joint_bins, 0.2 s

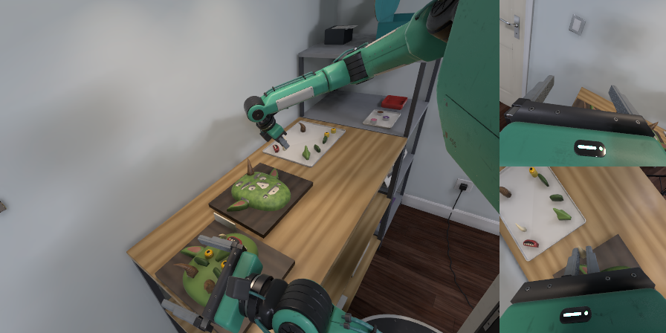R joints 30 61 -46 88 57 -107 -17, 447 -555 155, -42 -28 -86, -58 82 1, 14. L joints -5 9 -22 118 -13 -25 -147, 576 93 285, 95 -30 -7, -27 -93 23, 110. Torso joints 854. Base. Camera 374 339 688, 20 -80 -57, -98 -16 -13

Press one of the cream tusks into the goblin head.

129 130 119 146 114 134 104 0 128 128 128 128 128 128 128 255 128 128 128 128
